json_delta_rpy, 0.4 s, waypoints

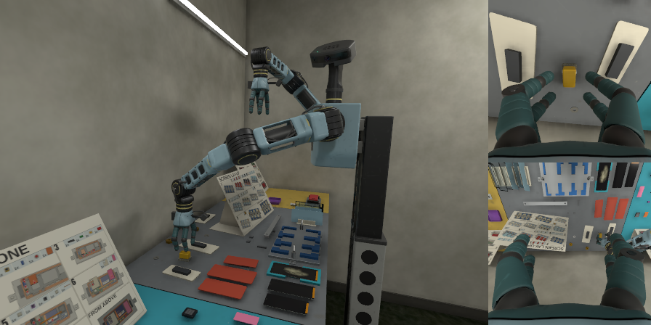R 347 30 573, 0 0 -100, 0 100 0, 112, tips 19 -66 131, 19 66 131, -19 66 131, -19 -66 131. L 555 293 64, 0 0 -100, -12 99 0, 44, tips 19 30 131, 19 -30 131, -19 -30 131, -19 30 131. Base. Camera 58 1127 521, 30 -94 -15, -95 -31 2

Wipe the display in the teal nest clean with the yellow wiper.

{"right": {"position": {"x": 0.3, "y": -0.2, "z": -0.1}, "rotation": {"roll": 0.0, "pitch": 0.1, "yaw": 0.0}}, "left": {"position": {"x": -0.1, "y": -0.7, "z": -37.0}, "rotation": {"roll": 0.1, "pitch": -0.2, "yaw": 0.0}, "thumb": {"thumb_x": 0.0, "thumb_y": 0.1, "thumb_z": 0.2}, "index": {"index_x": 0.0, "index_y": -0.5, "index_z": 0.4}, "middle": {"middle_x": 0.0, "middle_y": -0.4, "middle_z": 0.4}, "ring": {"ring_x": 0.0, "ring_y": 0.4, "ring_z": 0.4}}}
